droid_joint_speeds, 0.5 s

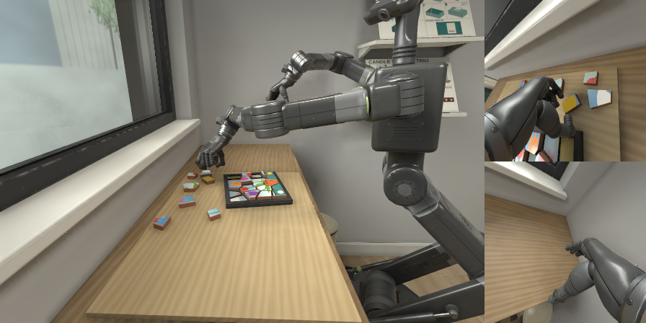R joints 122 45 -102 116 -106 85 -94, 485 -178 255, 0 0 -100, 97 -26 0, 96, tips 15 -12 123, 21 106 124, 4 106 125, -13 107 122, -28 104 102. L joints 84 24 -89 72 47 -95 106, 620 205 58, 0 0 -100, -54 -84 0, 23, tips 16 -21 107, 17 -73 108, 6 -44 75, -10 -40 66, -21 -39 60. Torso joints 259. Base. Camera 94 1006 395, 42 -85 -31, -90 -43 -3

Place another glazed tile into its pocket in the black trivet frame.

[0.00, 0.00, 0.00, 0.00, 0.00, 0.00, 0.00, 0.00, 0.000, 0.000, 0.000, 0.000, 0.000, 0.000, 0.000, 0.000, 0.000, 0.000, 0.000, 0.000, 0.000, 0.000, 0.000, -0.05, 0.00, -0.01, -0.12, -0.02, 0.08, -0.02, 0.76, 0.000, 0.000, 0.000, 0.000, 0.000, 0.000, 0.000, 0.000, 0.000, 0.000, 0.000, 0.000, 0.000, 0.000, 0.000, 0.000, 0.000, 0.000, 0.000]
